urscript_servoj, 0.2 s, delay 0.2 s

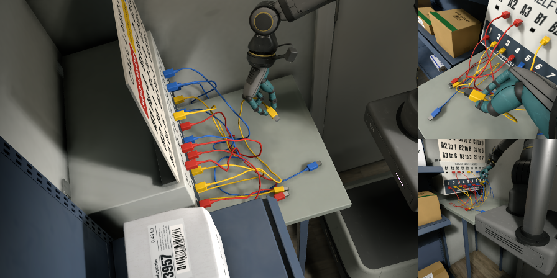R joints 82 27 63 103 7 57 -33, 432 -94 1039, -33 30 -90, 93 29 -24, 5, tips 13 26 104, 13 50 105, 6 38 53. Torso joints 579. Base. Camera 565 491 1883, 2 -54 -84, -96 22 -17
servoj([1.4289, 0.4690, 1.1049, 1.8032, 0.1215, 0.9922, -0.5819])
rq_move(239)
set_thumb([0.013, 0.026, 0.104])
set_index([0.013, 0.050, 0.105])
set_middle([0.006, 0.038, 0.053])
set_torso([0.579])
set_base([0.000, 0.000, 0.0000])

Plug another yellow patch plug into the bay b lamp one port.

servoj([1.2077, 0.2184, 0.9494, 1.8010, 0.0402, 0.8960, 0.0849])
rq_move(255)
set_thumb([0.015, 0.038, 0.101])
set_index([0.015, 0.038, 0.101])
